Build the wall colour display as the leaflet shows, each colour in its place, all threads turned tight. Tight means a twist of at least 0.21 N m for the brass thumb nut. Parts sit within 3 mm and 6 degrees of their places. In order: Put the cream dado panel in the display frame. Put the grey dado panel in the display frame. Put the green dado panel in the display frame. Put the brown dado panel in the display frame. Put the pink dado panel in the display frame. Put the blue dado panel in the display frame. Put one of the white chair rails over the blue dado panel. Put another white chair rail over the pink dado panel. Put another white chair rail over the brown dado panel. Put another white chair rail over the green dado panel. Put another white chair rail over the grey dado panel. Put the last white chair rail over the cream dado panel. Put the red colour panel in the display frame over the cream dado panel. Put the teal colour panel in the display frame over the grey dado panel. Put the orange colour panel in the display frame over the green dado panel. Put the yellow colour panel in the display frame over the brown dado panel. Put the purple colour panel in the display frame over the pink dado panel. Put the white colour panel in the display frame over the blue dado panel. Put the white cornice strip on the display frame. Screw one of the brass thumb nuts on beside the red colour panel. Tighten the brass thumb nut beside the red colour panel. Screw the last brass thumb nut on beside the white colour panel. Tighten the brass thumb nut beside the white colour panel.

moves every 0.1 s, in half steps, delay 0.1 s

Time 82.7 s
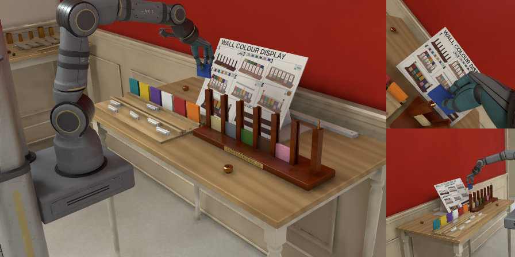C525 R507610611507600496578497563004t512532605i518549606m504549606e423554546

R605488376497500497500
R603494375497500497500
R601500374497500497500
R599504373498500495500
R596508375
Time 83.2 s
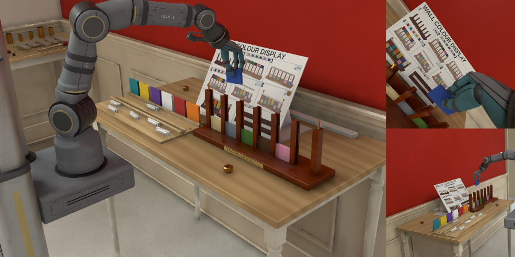C525 R527608586509599495578496563004t512532605i518549606m504549606e431556541

R591512377
R581514388499500497500
R568512404
R548510433
R531508459e524520477
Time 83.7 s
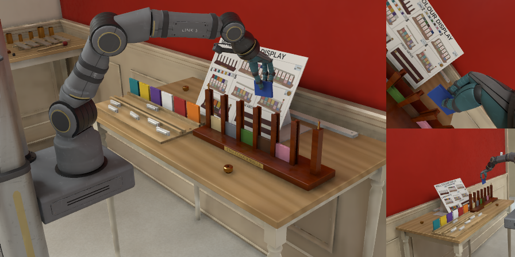C525 R545611562511599494578495563004t512532605i518549606m504549606e444563532

R516506481
R507502492
hold
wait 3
R499500502
R499500504
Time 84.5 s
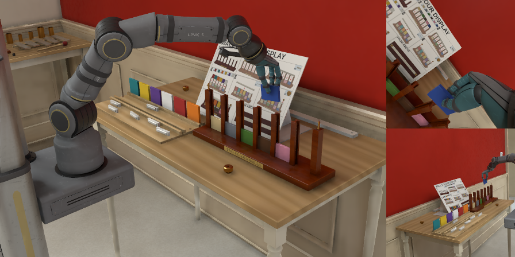C525 R548612558511599494578495563004t512532605i518549606m504549606e447565529

hold
hold
hold
B500499500
B501491500
B502476500
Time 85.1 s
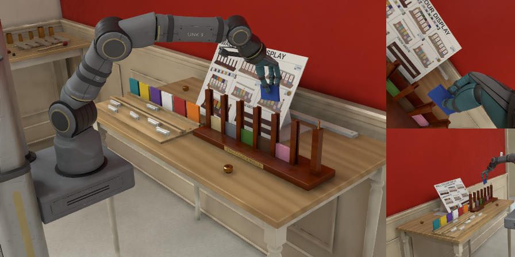C525 R548612558512599494578495563004t512532605i518549606m504549606e447565529

B503461500
B504451500
B504447500
B504451500
B503462501
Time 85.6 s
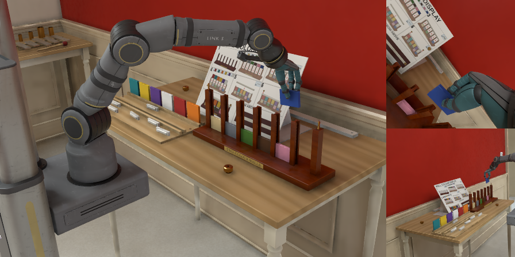C525 R562612544511599494578495563004t512532605i518549606m504549606e461565515

B502478501
hold
hold
hold
hold
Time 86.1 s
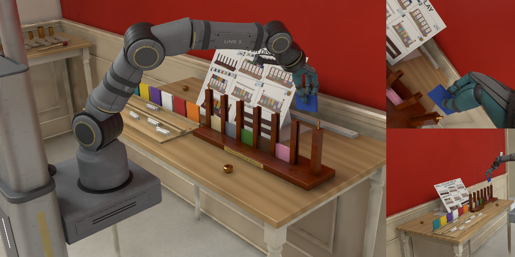C525 R569612536512599494577495563004t512532605i518549606m504549606e468565507

hold
hold
R500506500
R503514499
R504528495
R507536494
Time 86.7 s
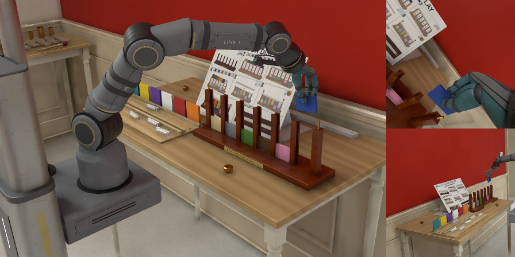C525 R569613536512599494578495563004t512532605i518549606m504549606e468565507

R504536495
R503526499
R500514500
R500506500
hold
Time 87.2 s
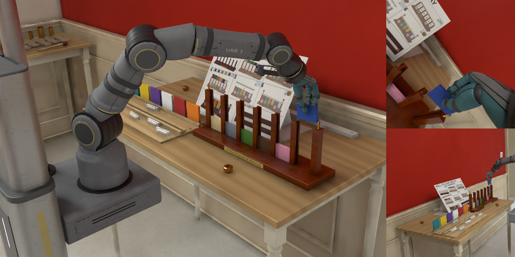C525 R570619535512599494578495563004t512532605i518549606m504549606e469566506

hold
hold
R502502501
R499506502
R499510502
R499512502
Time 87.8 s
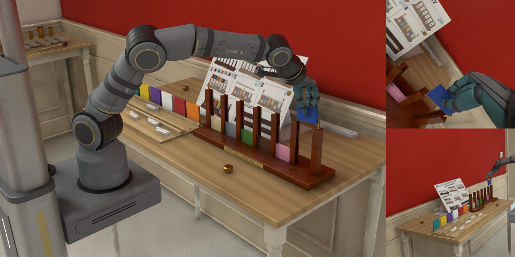C525 R569620536511599494578495563004t512532605i518549606m504549606e469566506

R499512502
R499510504
R499506504504500501500
R499506502509500506500
R503508497512500509500
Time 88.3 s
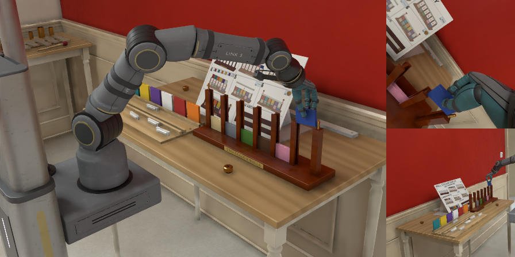C525 R569622536511599495578494563004t512532605i518549606m504549606e469566506

R505510493513500511500
R507508494512500509500
R503506497508500507500
hold
hold
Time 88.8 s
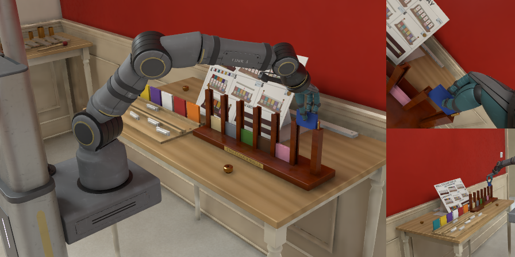C525 R570624535504600503578495562004t512532605i518549606m504549606e472569503

R500498500
hold
hold
R502508501
R502520501
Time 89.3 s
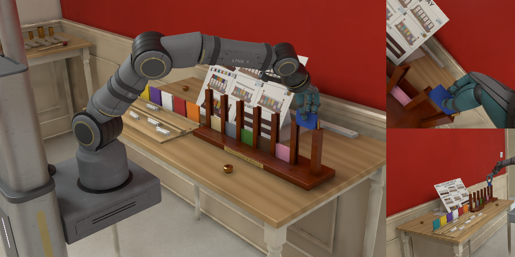C525 R570624535504600503578495562004t512532605i518549606m504549606e472570503

R502544501502498501500
R500564500504498501500
R501584498
R501594498
R500600500
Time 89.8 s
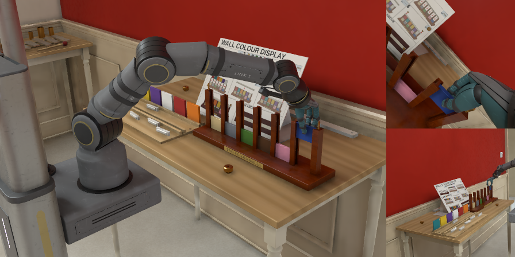C525 R570636535503600505577494563004t512532605i518549606m504549606e475572501

R500598500
R502582501
R500562500
R499540502
R499524502
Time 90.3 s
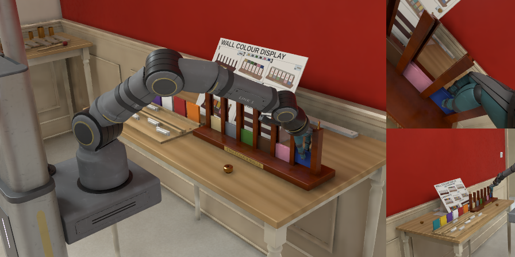C525 R570655535503600505577494563004t512532605i518549606m504549606e480579498

R502512501
R502504501
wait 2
R500502500t499502499i500498499m500498499
Rt500501500i500501500m500500501
R500500500t500499500m500501500
R500496500t500499500i500502500m500502500
R502484501t500498500i500502500m500502499
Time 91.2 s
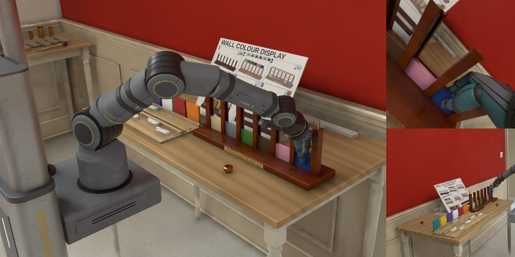C525 R570657535504600505577494563006t512531605i518550606m504549607e480580498

R502468501t500497500i500503500m500503500
R500438500t500492500i500507500m500508500
R499410502t501487499i500511499m500512499
R500386500t501484499i500515499m500516499
R499380502t501486499i500512499
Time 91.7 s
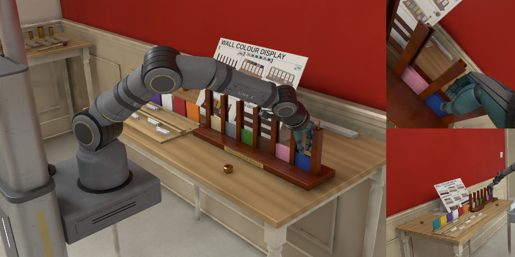C525 R570648535504600505577494563020t512524605i518556606m504557606e478576499

R493396508i500508500
R481418521
R459438544
R435446571500498500500
R414452597
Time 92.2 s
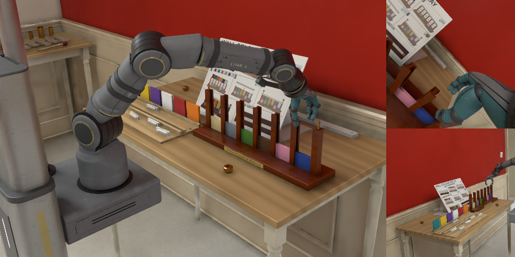C525 R567627538504600505577494563046t513510604i518569605m504569605e471568503

R403458616499498502500
R398464628
R397468631497496503500
R398472634
R400476635
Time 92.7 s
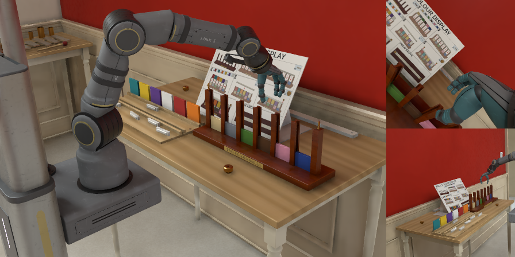C525 R547617563503600504577495564046t513510604i518569605m504569605e455557515

R400482635499498502500
R398486634499496502500
R394492632499496502500
R393498630499496502500
R389510624499496502500
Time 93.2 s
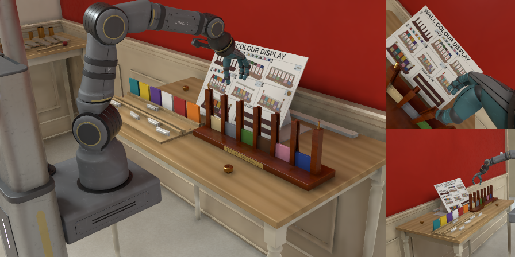C525 R524614592502600503575496566046t513510604i518569605m504569605e444554524

R384522615
R378542598499498502500
R372558579499498502500
R373580549499498502500
R378598521499498502500
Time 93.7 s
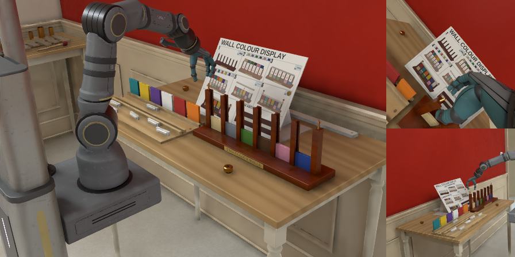C525 R495621617502600501574498568046t513510604i518569605m504569605e443554529

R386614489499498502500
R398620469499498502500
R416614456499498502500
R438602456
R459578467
